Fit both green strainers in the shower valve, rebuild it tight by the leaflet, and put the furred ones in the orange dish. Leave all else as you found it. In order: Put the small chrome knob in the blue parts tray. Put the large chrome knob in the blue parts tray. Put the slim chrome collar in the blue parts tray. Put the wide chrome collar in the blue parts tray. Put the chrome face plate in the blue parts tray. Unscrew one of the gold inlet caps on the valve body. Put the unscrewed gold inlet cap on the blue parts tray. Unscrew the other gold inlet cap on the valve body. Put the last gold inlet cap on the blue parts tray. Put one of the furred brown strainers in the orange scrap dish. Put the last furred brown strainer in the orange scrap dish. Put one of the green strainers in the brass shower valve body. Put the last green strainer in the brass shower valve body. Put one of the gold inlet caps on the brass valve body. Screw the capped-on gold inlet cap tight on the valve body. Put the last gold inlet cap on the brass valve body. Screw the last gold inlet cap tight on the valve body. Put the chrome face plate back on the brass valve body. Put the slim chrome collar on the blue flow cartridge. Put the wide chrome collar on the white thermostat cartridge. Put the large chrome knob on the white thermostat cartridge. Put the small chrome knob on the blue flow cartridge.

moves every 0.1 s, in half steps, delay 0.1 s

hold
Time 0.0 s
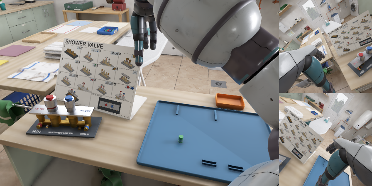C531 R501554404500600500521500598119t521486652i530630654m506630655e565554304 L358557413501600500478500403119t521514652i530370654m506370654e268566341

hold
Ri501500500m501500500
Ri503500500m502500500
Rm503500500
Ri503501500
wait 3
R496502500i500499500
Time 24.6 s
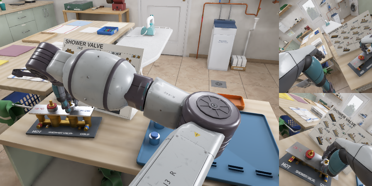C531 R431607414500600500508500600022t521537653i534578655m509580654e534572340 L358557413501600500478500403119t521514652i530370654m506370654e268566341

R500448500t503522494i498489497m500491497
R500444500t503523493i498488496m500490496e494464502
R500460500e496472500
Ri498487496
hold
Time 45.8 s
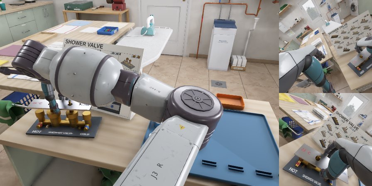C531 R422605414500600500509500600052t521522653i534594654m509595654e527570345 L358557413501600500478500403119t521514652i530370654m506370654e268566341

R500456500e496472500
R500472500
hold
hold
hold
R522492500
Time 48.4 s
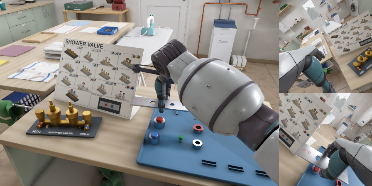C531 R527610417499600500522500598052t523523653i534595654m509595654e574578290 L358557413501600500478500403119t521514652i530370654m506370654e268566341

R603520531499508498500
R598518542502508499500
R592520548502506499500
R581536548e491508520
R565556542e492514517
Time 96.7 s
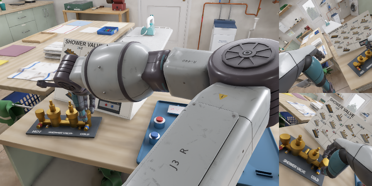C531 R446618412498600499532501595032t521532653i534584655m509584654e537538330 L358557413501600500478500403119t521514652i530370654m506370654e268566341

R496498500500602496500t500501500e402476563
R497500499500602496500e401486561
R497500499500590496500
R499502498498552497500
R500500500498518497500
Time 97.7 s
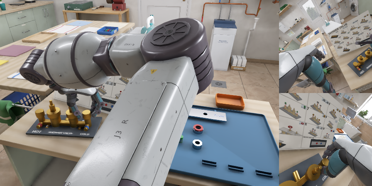C531 R446618412500600500590500544028t521533653i534581655m509582654e517536343 L358557413501600500478500403119t521514652i530370654m506370654e268566341

R500500500500492500500t500499500i500499499m500495500
R500500500500480500500t500505499i499495499m500498499e512492490
R500500500500464500500t501517495i498490497m500494497
R500500500500438500500t502523493i498488496m499492496
R502500499500416500500t502523493i498488496m499491496e577506453
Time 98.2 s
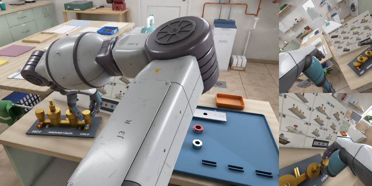C531 R446618412501600500579500561022t521536653i534579655m509579654e523535339 L358557413501600500478500403119t521514652i530370654m506370654e268566341

R502500499499404503500t503524493i498487496m499490496e585508443
R502500499499402503500t503527491i498485495m500489495
R502496499499402503500t503528490m500488495e585528441
R503494501499406503500i498484495
R503494501500414504500e555516453
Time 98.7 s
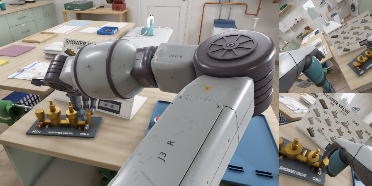C531 R446618412502600499505501600021t521537653i534578655m509578654e543540325 L358557413501600500478500403119t521514652i530370654m506370654e268566341

R503492501500422504500
R501492502502434503500e528518477
R501492502500462504500
R501492502499488503500
hold
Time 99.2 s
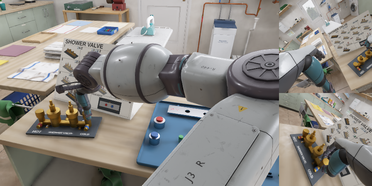C531 R446618412501600500453500588021t521537653i534578655m509578654e549543320 L358557413501600500478500403119t521514652i530370654m506370654e268566341

hold
R500496500t502518495i498490497m500492497
R500500500500502500500t500504499i500498499m500498499
R500500500500504500500t500499500i500501500m500501500
R500500500500506500500
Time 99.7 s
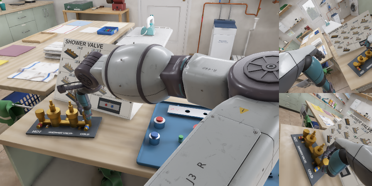C531 R446618412500600500454500589023t521536653i535579655m509579654e549543320 L358557413501600500478500403119t521514652i530370654m506370654e268566341

R500500500500514500500i500501500m500501500
R500500500500528500500t500500499i500501500
R499502498500550500500t500498500i500503500m500503500e482494516
R499502498500572500500i500503500
R497502499499586498500e448472541
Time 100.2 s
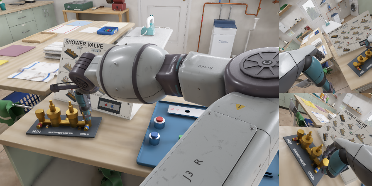C531 R446618412500600500480500598028t521533653i535582655m509582654e546542323 L358557413501600500478500403119t521514652i530370654m506370654e268566341

R496498500499596498500
R496498500501600497500i499500500e412462559
R498500501501602497500
R498500501500602496500e401478561
R500502500498602497500
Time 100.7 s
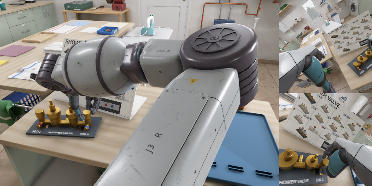C531 R446618412498600500563501578031t521532653i534583655m509583654e526535337 L358557413501600500478500403119t521514652i530370654m506370654e268566341

R499500498500576496500
R499502498500538496500
hold
hold
Ri500498500
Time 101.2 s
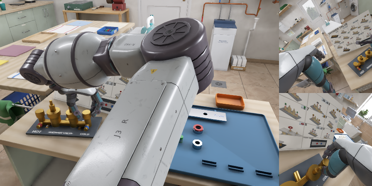C531 R446618412500600501590500544031t521532653i534583655m509583654e517536342 L358557413501600500478500403119t521514652i530370654m506370654e268566341

Rt500504500i500495500m500497500
R498500501497498499500t500505500i500494500m500495500
R500500500497494499500t500505500i500493499
R500500500500492500500t500499500i500499499m500495500
R500500500500480500500t501506498i499495498m500498499e512492490
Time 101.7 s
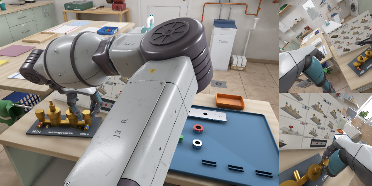C531 R446618412501600499589500546024t521534654i534579655m509579655e517536342 L358557413501600500478500403119t521514652i530370654m506370654e268566341

R499500498500464500500t502518495i498490497m499494497
R499500498501438502500t503527492i498486496m499491495e554496465
R502500499501416502500t502522494i498488497m500491497
R502500499499404503500t503524493i498486496m500490496e589512443
R502500499499402503500t503526491i497485495m500489495
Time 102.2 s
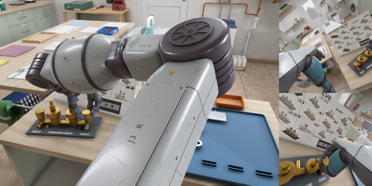C531 R446618412501600500555500584022t521537653i534579655m509579654e531536333 L358557413501600500478500403119t521514652i530370654m506370654e268566341

R502498499499404503500t503527491i497484495m499488495e585528441
R503496501499406503500
R503494501499412503500e557516452
R503496501500422504500
R501494502500436504500e532518475
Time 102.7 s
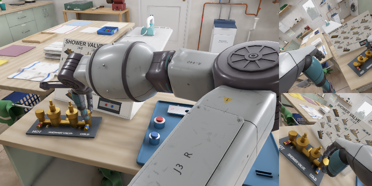C531 R446617412502600499474501597021t521537653i534578655m508578654e547541322 L358557413501600500478500403119t521514652i530370654m506370654e268566341

R502498503500464504500
R501498502
R500500500499498503500
R500500500
hold
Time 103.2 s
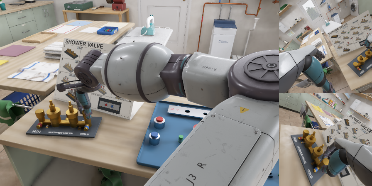C531 R446617412500600500453500588021t521537653i534578655m508578654e549543320 L358557413501600500478500403119t521514652i530370654m506370654e268566341

R500498500
R500490500
R500478500
R500464500
R499460498e495480496
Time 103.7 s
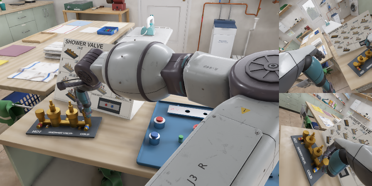C531 R446614412500600500453500588021t521537653i534578655m508578654e550542319 L358557413501600500478500403119t521514652i530370654m506370654e268566341

R500472500
hold
R500502500
hold
hold
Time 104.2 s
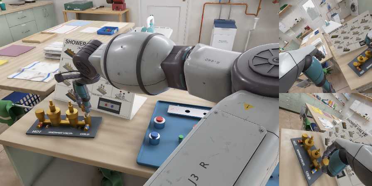C531 R446609412500600500453500588021t521537653i534578655m508578654e549540319 L358557413501600500478500403119t521514652i530370654m506370654e268566341

R522494493500506500500
R546488487500512500500
R576492478500518500500e539498449
R596500472500524500500e548498434
R608506469500526500500e555514427
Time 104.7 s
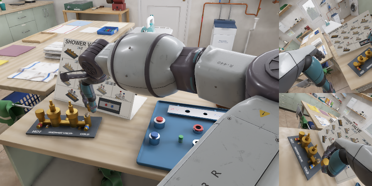C531 R457608409500600500462500592021t521537653i534578655m508578654e557540309 L358557413501600500478500403119t521514652i530370654m506370654e268566341

R608506469499526498500e559540429
R608508469499524498500
R607508470499524498500
R607504470499526498500
R605504468499526498500e535518428
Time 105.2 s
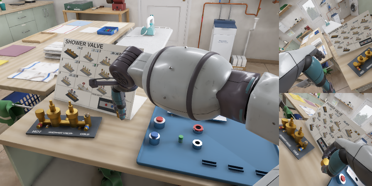C531 R489610401500600500487500599021t521537653i534578655m508578654e571549290 L358557413501600500478500403119t521514652i530370654m506370654e268566341

R607506470500526500500e534520424
R607506470500526500500e531538430
R607508470499524498500
R608508469499524498500
R607506470499526498500
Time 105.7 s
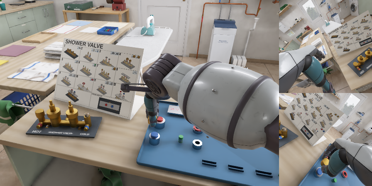C531 R514611394500600500507500600021t521537653i534578655m508578654e579558270 L358557413501600500478500403119t521514652i530370654m506370654e268566341

R607506470499526498500
R607506470499526498500e512518440
R607506470499524498500e510516441
R607504470500520500500e509520440
R604510469500516500500e507522444
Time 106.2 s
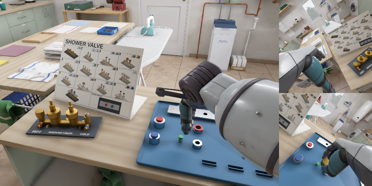C531 R542613386500600500530500595021t521537653i534578655m508578654e583564254 L358557413501600500478500403119t521514652i530370654m506370654e268566341

R596530472e504522447
R580550477499504498500
R548564486
R517566494
R502552499
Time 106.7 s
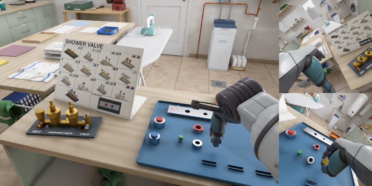C531 R562624381500600499535501594021t521537653i534578655m508578654e584570245 L359557413501600500478500403119t521514652i530370654m506370654e268566341

R500530500
R498512501
R499504498
hold
hold
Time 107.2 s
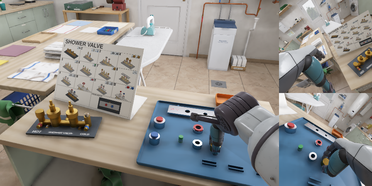C531 R562630381500600500535500594021t520537653i534578655m508578654e584570245 L358557413501600500478500403119t521514652i530370654m506370654e268566341

R500498500t502521493i498488496m500491496
R500496500t501507498i499496499m500497499
Rt500499500i500501500m500501500
hold
Ri500501500m500501500
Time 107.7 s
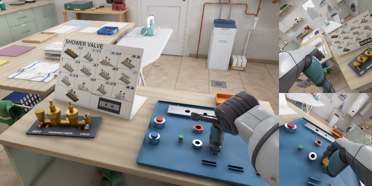C531 R562629381500600500535500594025t520535653i534580655m508580654e584570245 L358557413501600500478500403119t521514652i530370654m506370654e268566341

R500498500t501500500i500501500m500501500
R500494500t500498500i500503500m500503500
R500488500t500494500i500508500m500507500
R498470501t501493500i500507499
R494452502t501496500i500503499m500503500
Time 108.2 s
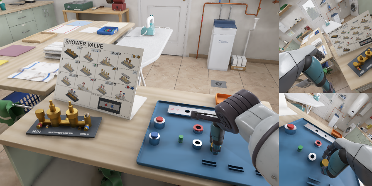C531 R562626381500600500535500594037t521530653i534587655m508586654e584570245 L358557413501600500478500403119t521514652i530370654m506370654e268566341

R472438508t501499500
R445438514t500501500e497472528
R418452520
R404472524
R397484525500502500500
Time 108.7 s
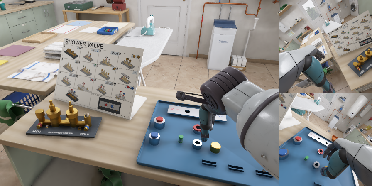C531 R546614384500600500535500594037t521529653i534587654m508587654e583564253 L358557413501600500478500403119t521514652i530370654m506370654e268566341

R397484525500504500500e488466570
R396484524500504500500e484460572
R395484525500504500500
R396484524
R396484524498502501500e472464582
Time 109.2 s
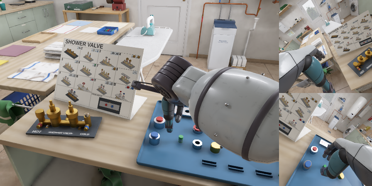C531 R516609391501600500539500592037t521529653i534587654m508587654e579556272 L358557413501600500478500403119t521514652i530370654m506370654e268566341

R397484525498504501500e467462585
R397482525500504500500e464466585
R396484524e456468587
R395482525500502500500e452462585
R396482524500504500500e446464587
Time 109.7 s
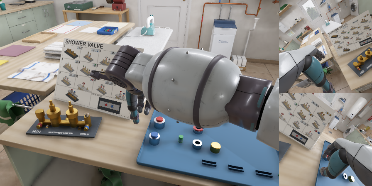C531 R492605396500600500541500591037t521529653i534587654m508587654e568546295 L358557413501600500478500403119t521514652i530370654m506370654e268566341

R396482524500504500500e442466584
R396486524500504500500e439468582
R397484525e432466579
R396484524500502500500e428470577
R396482524500504500500e424472575
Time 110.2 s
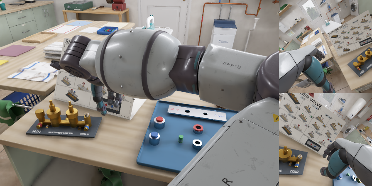C531 R465601402501600499545500590037t521529653i534587654m508587654e551538316 L358557413501600499478500403119t521514652i530370654m506370654e268566341

R395484525e420474572
R396486524500504500500e418478569
R396490524e416484566
R396494524501504502500e413486561
R395496525e407490559
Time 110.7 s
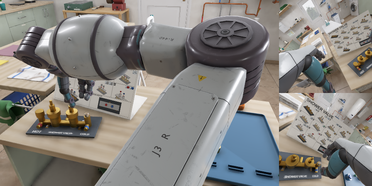C531 R437598408500600499548501588037t521529653i534587654m508587654e528532334 L358557413501600500478500403119t521514652i530370654m506370654e268566341

R395498525502504499500e409490554
R396498524e404490550
R396500524500502500500e403494545
R401500523501502502500
R409502521503504501500
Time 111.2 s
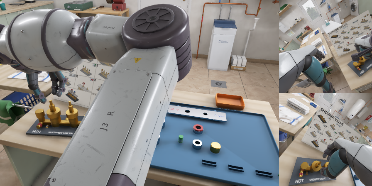C531 R408598414500600499550501586037t521529653i534587654m508587654e503531346 L358557413501600500478500403119t521514652i530370654m506370654e268566341

R430502516
R450500511e450500515
R475498506e474494505
hold
hold
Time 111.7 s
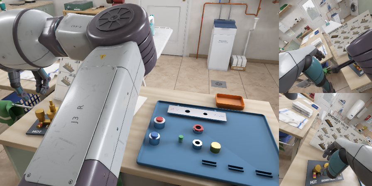C531 R398598416501600500551500586037t521529653i534587654m508587654e491531350 L358557413501600500478500403119t521514652i530370654m506370654e268566341

hold
R500520500t500501500m501499500
R500542500i500501500m501500500
R500566500t501507499i499498500m500497499
R500574500t500501500i500500501m500499500e497534514
